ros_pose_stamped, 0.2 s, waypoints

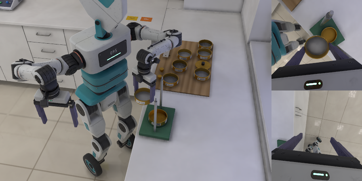R 398 -501 353, 0 0 -100, -79 -62 0, 128. L 406 -13 190, -1 0 -100, 100 5 -1, 104. Base. Camera 1215 -794 1265, -55 49 -68, 68 73 -3
right_pose: {position: {x: 0.3981, y: -0.5008, z: 0.3530}, orientation: {x: -0.899, y: 0.438, z: -0.002, w: 0.000}}
right_gripper: {position: 0.1280}
left_pose: {position: {x: 0.4065, y: -0.0134, z: 0.1900}, orientation: {x: -0.691, y: -0.723, z: 0.005, w: 0.006}}
left_gripper: {position: 0.1044}
base: {forward: 0.0000, left: 0.0000, turn_left: 0.000}

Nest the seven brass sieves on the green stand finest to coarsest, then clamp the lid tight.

right_pose: {position: {x: 0.3977, y: -0.5012, z: 0.3528}, orientation: {x: -0.899, y: 0.438, z: -0.001, w: 0.001}}
left_pose: {position: {x: 0.4659, y: 0.0073, z: 0.1849}, orientation: {x: -0.690, y: -0.724, z: 0.001, w: 0.001}}
left_gripper: {position: 0.0929}
